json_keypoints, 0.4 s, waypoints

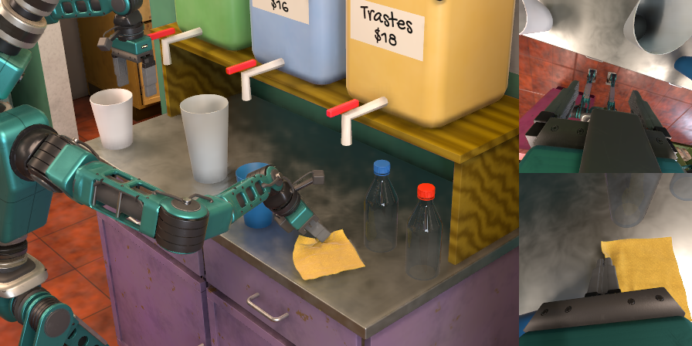R 500 -502 828, 58 -23 -78, -41 -91 -4, 2. L 434 12 1071, 0 0 -100, 0 -100 0, 94. Camera -725 -1549 1841, 62 63 -47, 69 -72 -5
{"right": {"points": [430.2, -474.2, 920.9, 504.6, -492.3, 827.9, 495.5, -512.1, 827.1]}, "left": {"points": [433.9, 11.7, 1191.3, 433.8, -45.4, 1071.4, 433.8, 68.6, 1071.3]}}

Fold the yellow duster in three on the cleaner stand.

{"right": {"points": [410.5, -516.8, 933.2, 492.8, -517.4, 845.2, 484.2, -536.4, 839.9]}, "left": {"points": [433.8, 11.8, 1191.3, 433.7, -45.3, 1071.4, 433.8, 68.7, 1071.3]}}
